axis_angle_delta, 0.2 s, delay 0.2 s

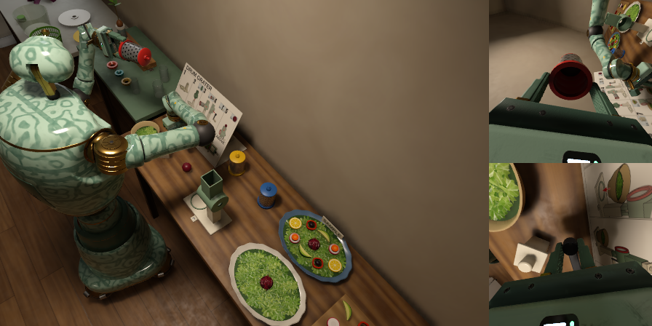R 452 -93 71, 1 1 -100, 97 -23 1, 27. L 428 112 449, 10 -99 7, 0 -7 -100, 77. Base. Camera -234 -926 1275, 50 33 -80, 60 -80 5

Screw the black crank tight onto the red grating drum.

right position: -0.3 -1.0 9.4; rotation: -0.53 0.85 0.02 0.2; gripper: 1.4
left position: 0.0 0.0 0.0; rotation: -0.99 0.02 0.13 0.1; gripper: 6.2
base: 0.0 0.0 0.0
